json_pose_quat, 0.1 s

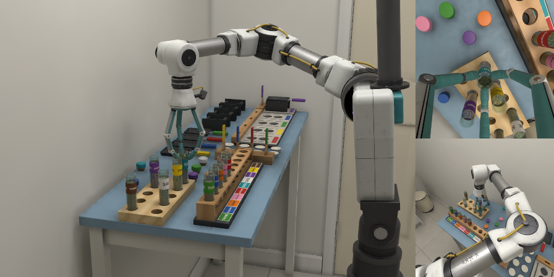R 559 -103 960, 0 0 -100, -49 87 0, 23, tips 0 -18 199, 16 9 199, -16 9 199. Base. Camera 96 1334 1467, 25 -92 -29, -97 -26 0
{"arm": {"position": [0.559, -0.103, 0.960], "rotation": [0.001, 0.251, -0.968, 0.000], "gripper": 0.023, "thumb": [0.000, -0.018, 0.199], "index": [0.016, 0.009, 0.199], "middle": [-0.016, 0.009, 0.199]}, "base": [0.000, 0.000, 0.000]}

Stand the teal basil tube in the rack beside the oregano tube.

{"arm": {"position": [0.559, -0.104, 0.961], "gripper": 0.007, "thumb": [0.000, -0.004, 0.195], "index": [-0.002, -0.001, 0.193], "middle": [0.002, -0.001, 0.193]}}
